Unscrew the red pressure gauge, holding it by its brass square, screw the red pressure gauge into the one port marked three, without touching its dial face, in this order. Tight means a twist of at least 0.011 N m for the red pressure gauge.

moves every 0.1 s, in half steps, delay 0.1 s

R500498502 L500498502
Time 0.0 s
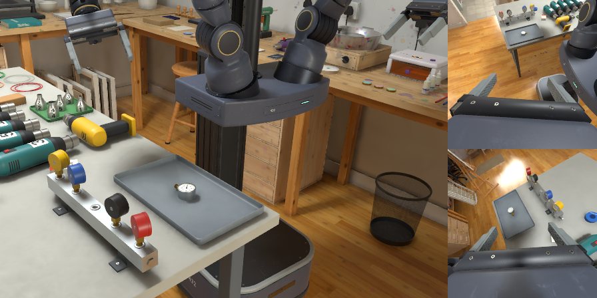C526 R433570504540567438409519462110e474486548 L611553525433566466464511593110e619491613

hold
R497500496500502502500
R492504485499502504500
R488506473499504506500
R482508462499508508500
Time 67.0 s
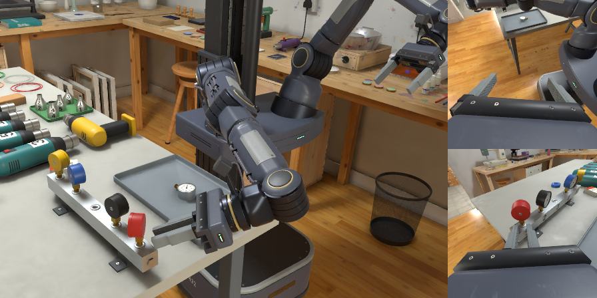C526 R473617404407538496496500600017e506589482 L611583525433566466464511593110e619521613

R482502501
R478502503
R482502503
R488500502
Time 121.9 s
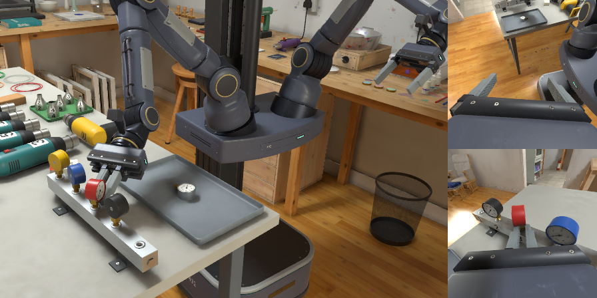C526 R442618433474537411404500528012e446536535 L611583525433566466464511593110e619521613

R502498500500536500500
R502498500500536500500
R502498500498536498500
R502498500498536498500
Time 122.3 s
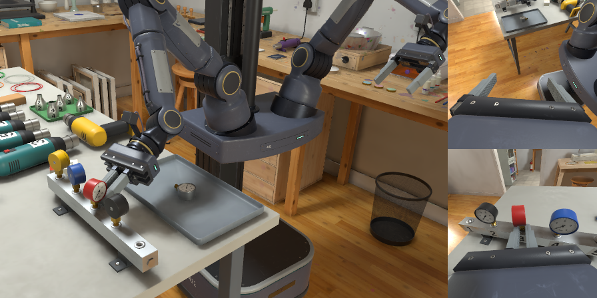C526 R442618433450537422416499554012e452537526 L611583525433566466464511593110e619521613

R502498500500536500500
R502498500500536500500
R502498500498536500500
R500498500498536500500e508538458
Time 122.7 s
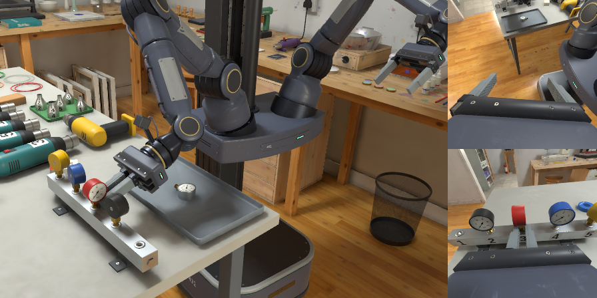C526 R442618432430537439434500575012e455541517 L611583525433566466464511593110e619521613

R500498500500536500500
R500498498500536498500
R502498500500536500500
R500498500498536500500
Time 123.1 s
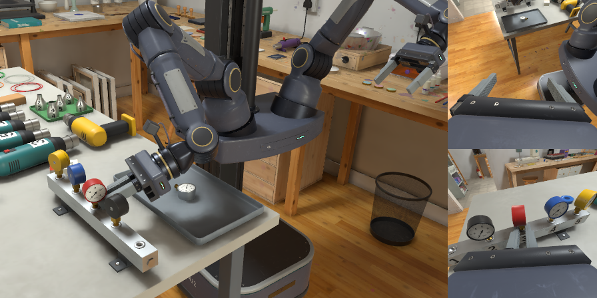C526 R442618432416537461457500590012e458549508 L611583525433566466464511593110e619521613

R500498500498536500500
R500498500500536500500
R500498500500534500500
R500498500498530500500
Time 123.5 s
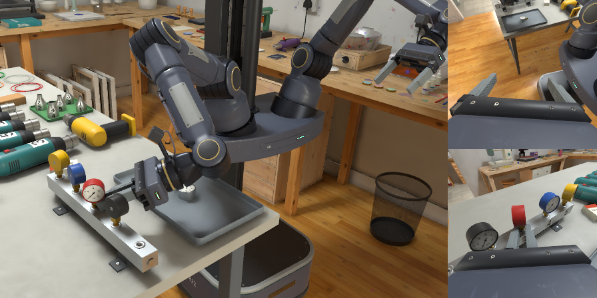C526 R443618432408537486485499599012e463557500 L611583525433566466464511593110e619521613

R500498500498522500505
hold
R500498502500502500500
hold
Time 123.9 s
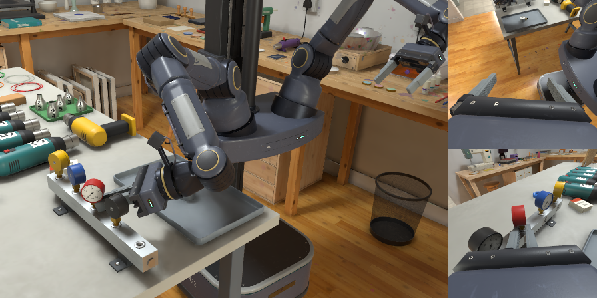C526 R443618431407537502502500600017e467563495 L611583525433566466464511593110e619521613

hold
R506496501
R512494502
R519492503498496500500
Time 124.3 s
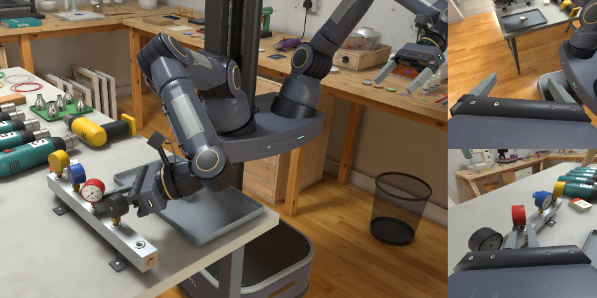C526 R443618431407537502502500600017e467563495 L611583525433566466464511593110e619521613

R523492505498492500500
R519492505500484500500
R513492508500472500500
R504494514500456500500
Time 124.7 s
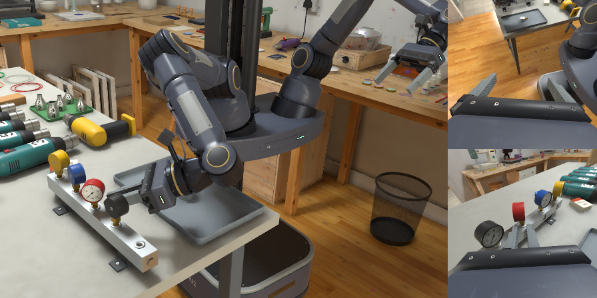C526 R447617432407537496495500600017e468560496 L611583525433566467464511593110e619521613

R498496516500444500500e454440561
R494498517500438500500
R494498515500436498500
R494498515500438498500
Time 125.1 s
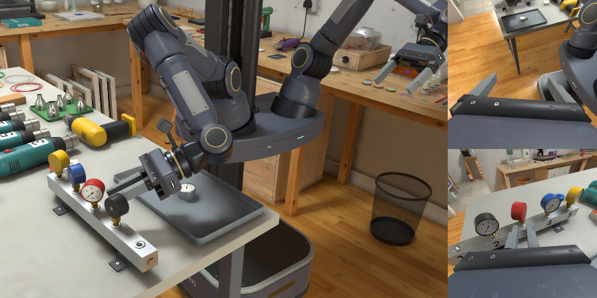C526 R447616434416536460458500591017e460548508 L610583525433566467464511593110e619521613

R490498516500438500500
R490498512500438500500
R489498510500436500500
R487500506500440500500e475476566
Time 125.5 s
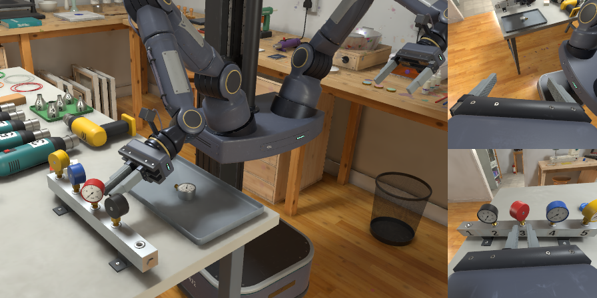C526 R445616437442536427421500562017e455535525 L611583525433566467464511593110e619521613

R486502502502444498500e460496558
R488500502500452498500e449512554
R490498503500462500500e446522548
R494496501498478500500
